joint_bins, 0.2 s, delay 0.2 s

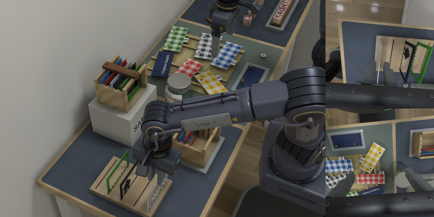R joints -49 24 -8 83 -12 87 43, 377 5 254, 0 0 -100, 0 100 0, 110. L joints 69 10 43 97 -25 66 -110, 366 462 126, 5 -1 -100, 100 1 5, 16. Torso joints 522. Base. Camera 53 1018 1027, 33 -62 -71, -89 -46 0

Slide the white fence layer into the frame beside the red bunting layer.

128 128 128 128 128 128 128 255 127 131 126 130 125 124 130 36 128 128 128 128
